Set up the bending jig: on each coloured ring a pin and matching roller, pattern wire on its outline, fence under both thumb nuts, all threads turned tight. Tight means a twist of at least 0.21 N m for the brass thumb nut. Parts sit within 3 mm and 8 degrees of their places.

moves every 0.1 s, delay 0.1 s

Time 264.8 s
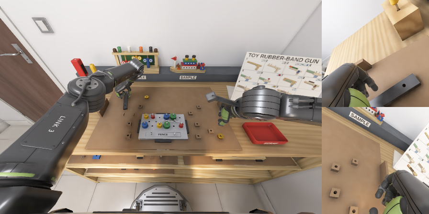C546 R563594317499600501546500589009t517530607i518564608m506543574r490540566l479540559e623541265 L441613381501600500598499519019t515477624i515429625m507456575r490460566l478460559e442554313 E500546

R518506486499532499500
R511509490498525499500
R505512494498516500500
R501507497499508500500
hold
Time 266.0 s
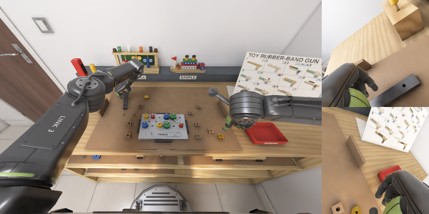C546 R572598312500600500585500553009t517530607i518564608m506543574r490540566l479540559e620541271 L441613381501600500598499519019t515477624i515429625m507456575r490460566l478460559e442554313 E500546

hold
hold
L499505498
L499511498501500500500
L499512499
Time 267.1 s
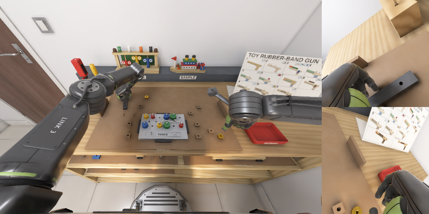C546 R571598312500600500585500553009t517530607i518564608m506543574r490540566l479540559e620541271 L441618381501600501598499519019t515477624i515429625m507456575r490460566l478460559e442556313 E500546

Li500505500
Lt500497501i500505500
Lt500497501i500506500
Lt500496500i500507499
Lt500501499i501508499
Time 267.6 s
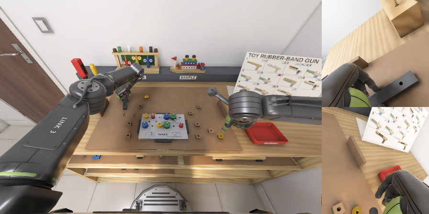C546 R572598312500600500585500553009t517530607i518564608m506543574r490540566l479540559e620541271 L440618381501600501598499519013t515472625i515432626m507456575r490460566l478460559e442556313 E500546

Li501508499
Lt500493498i501508498m500500499
Lt502480495i503518494m500500497r500499498l501500498
R499499499 Lt503469489i505527488r500500497
Lt503469488i505530486m500500497l501500497
Lm500500497r500500497
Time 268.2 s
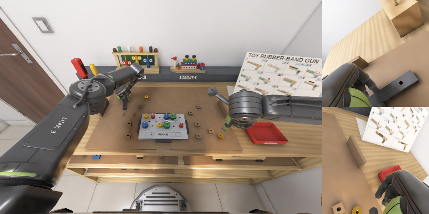C546 R572598312500600500585500553009t517530607i518564608m506543574r490540566l479540559e620541271 L440618381501600501598499519008t515470624i515437625m507456572r490460564l479460558e442557313 E500546

Lm500500497r500500497l500500498
Li505529487m500500497r500500497l500500498
Lm500500497r500500497l500500498
hold
Lm500500497r500499497l500499498
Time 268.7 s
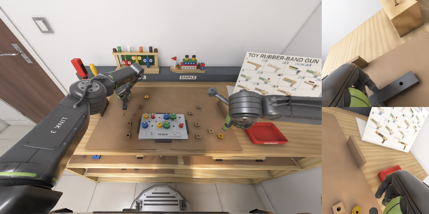C546 R571598312500600500585500553009t517530607i518564608m506543574r490540566l479540559e620541271 L441618381501600501598499519008t515469624i515437625m507456568r490460560l479460554e442557313 E500546

Rt500497504i500503505m500500504
Rt500487514i500517516m499505523 Lm500500497l500499498
Rt501474517i502531517m498528544
Rt501466512i504534510m500552544 Lm500499498r499499499l500499499
Rt498472504i505524501m501553528
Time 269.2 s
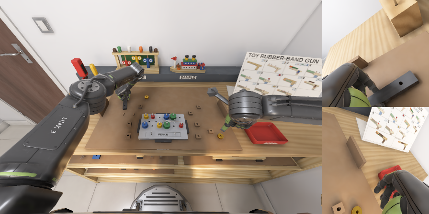C546 R571598312500600500585500553045t518512622i518588625m504556609r490540566l479540559e620541271 L441618381501600501598499519008t515469624i515437625m507456564r490459557l478459552e442556313 E500546

Ri505511499m502538509
Rt497493499i503504499m501519501 Lt504470488r500498499
Rt499497499
Rt499504501i500497501m500498499
Rt500515501i500489500m500489499 L499496499
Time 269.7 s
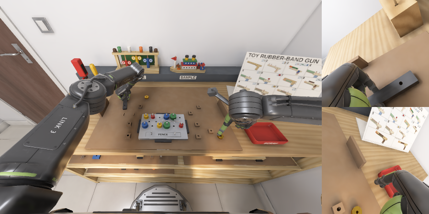C546 R571598312500600500585500553096t515489623i523602625m506606626r490540566l479540559e620541271 L441618381501600501598499519008t515469624i515437625m507455563r490457556l478458551e442556313 E500546

Rt500515501m500489500 L499491499
Rt500512500i500491499m500488500 L499486499
Rt500510499i500491499m500488500 L499483498
Rt500513500i500488500m500488500 L502477494500506500500
Rt500514500i500487500m500488500 L507471489500513500500
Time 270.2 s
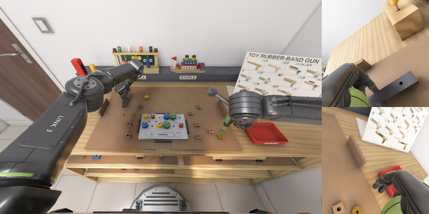C546 R571598312500600500585500553065t515508624i523588625m506588625r490540566l479540559e620541271 L441612380501600501598499518008t515469624i515437625m507455563r490457556l478458551e441554313 E500546

Rt500511500i500488500m500488500 L514476482500517500500
Rt500501500i500499500m500499500 L521486474500520500500
R499500499t500501500i500496500m500496500 L527492469500522500500
R499504499i500499500m500499500 L532495465500526500500
R499510500t500506499i500495499m500495499r500501498l500500498 L536498461500529500500
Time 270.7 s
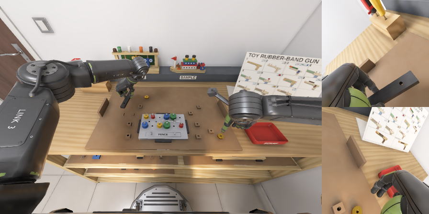C546 R571599312500600500585500553044t515518624i523576625m506577625r490540566l479540559e620541271 L452603368501600501598500481008t515469624i515437625m507455563r490457556l478458551e425541310 E500546

R499517500t500501500i500499500m500499500r500501500l500499500 L536499459499529500500
R499520499t500505500i500498500m500497500r500500499l500500499 L536499459499529500500
R499519499t500499500r500500501l500500501 L537499459500530500500e500489497
R499516499t500503500e498504504 L537500458500530500500e502489498
R499511499t500498500 L537499458499530500500
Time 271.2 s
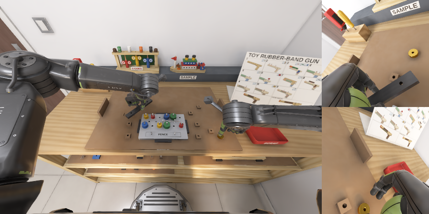C546 R571609312500600500585500553036t515522624i523573625m506573625r490540565l478539559e619545273 L473603346500600502572501431008t515469624i515437625m507455563r490457556l478458551e420534307 E500546

R499506499 L537499459499530499500
R499503499 L536499460500530499500
L536499460500529500500
L535501461500527500500
L531504465500524499500
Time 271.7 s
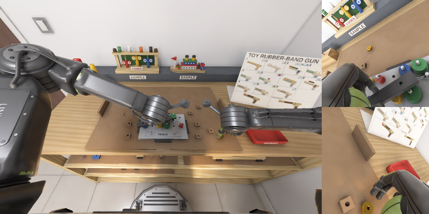C546 R571612312500600500585500553037t515521624i523572625m506573625r490541566l478539559e619546274 L493603324500600501523501403008t515469624i515437625m507455563r490457556l478458551e426531308 E500546

L519507478499516499500
L508508490499508500500
L501505496500503500500
L499501498500501499500
hold
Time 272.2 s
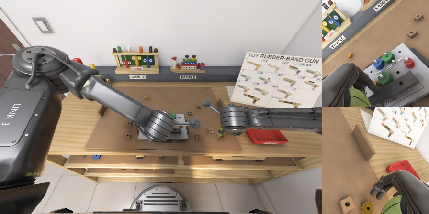C546 R571612312500600500585500553037t515521624i523572625m506573625r490541566l478539559e619546275 L501607315501600501502501400008t515469624i515437625m507455563r490457556l478458551e432533309 E500546

hold
hold
L499499500
L499499501
hold
hold
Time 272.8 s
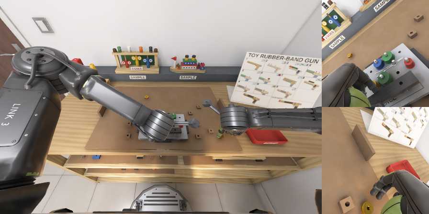C546 R571612312500600500585500553037t515521624i523572625m506573625r490541566l478539559e619546275 L501607316502600501502501400008t515469624i515437625m507455563r490457556l478458551e431533309 E500546

hold
L500500499500501500500
L500501498
L500501498500501500500
L499501499
L499502499
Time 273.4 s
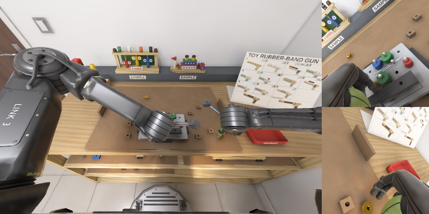C546 R571612312500600500585500553037t515521624i523572625m506573625r490541566l478539559e619546274 L501608315501600500501500400008t515469624i515437625m507455563r490457556l478458551e431533310 E500546

L499502499
L499501499
L499501499
hold
hold
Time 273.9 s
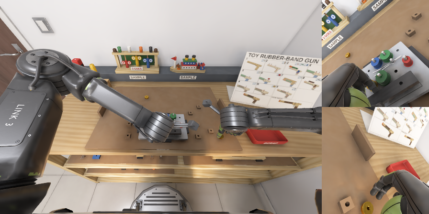C546 R571612312500600500585500553037t515521624i523572625m506573625r490541566l478539559e619546274 L501609315501600500501500400008t515469624i515437625m507455563r490457556l478458551e432534310 E500546

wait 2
L499504499t505468486i506530486
L499509499
L499509499
L499508499t503475490i504524490
Lt501491498i501509498
